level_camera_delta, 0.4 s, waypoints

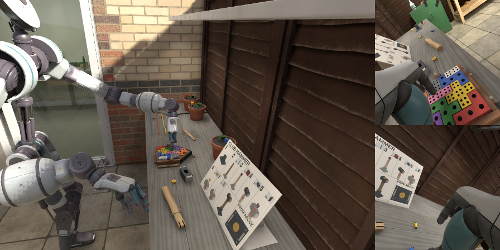R -174 622 603, 42 88 -20, 83 -47 -30, 36, tips 22 19 153, 22 96 155, 8 54 93. L -92 726 1274, 0 100 -1, -19 1 98, 55, tips 21 -7 153, 21 -109 154, 9 -54 93. Base. Camera 1571, 1 42 91, 100 -2 0

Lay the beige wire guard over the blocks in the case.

R500500500500500500501t500500500m500500500 L500468500500500500500t500500500i500500500m500500499 B500500500
